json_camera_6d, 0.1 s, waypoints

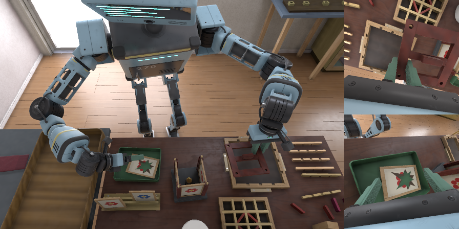R -173 194 924, 63 7 77, 76 -22 -61, 100. L 316 130 773, 2 70 72, -99 9 -6, 21. Base. Camera 924, -1 -59 -81
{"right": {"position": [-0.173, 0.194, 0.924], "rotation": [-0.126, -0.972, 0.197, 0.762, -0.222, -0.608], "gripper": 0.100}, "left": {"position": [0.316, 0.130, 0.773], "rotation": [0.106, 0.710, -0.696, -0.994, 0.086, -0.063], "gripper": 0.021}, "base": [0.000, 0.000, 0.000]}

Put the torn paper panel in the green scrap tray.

{"right": {"position": [-0.176, 0.191, 0.919], "rotation": [-0.126, -0.974, 0.187, 0.767, -0.215, -0.605], "gripper": 0.100}, "left": {"position": [0.316, 0.130, 0.772], "rotation": [0.106, 0.710, -0.696, -0.994, 0.086, -0.064], "gripper": 0.000}, "base": [0.000, 0.000, 0.000]}
